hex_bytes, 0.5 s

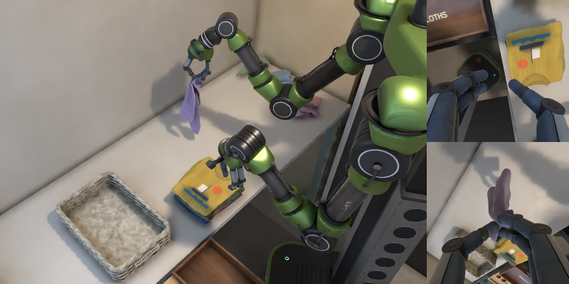R -56 898 1209, -17 99 -1, 98 17 6, 0, tips 0 -7 142, 12 8 144, -12 7 144. L 60 977 792, 0 100 0, -48 0 87, 32, tips 0 25 146, 12 -24 147, -12 -24 147. Base. Camera 2050, 1 72 70, 100 -1 0

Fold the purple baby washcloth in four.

5FA6978447F17DF73BFFF800800800800800800800800800800800800800800800BF58008008008008008008008008008097B573B
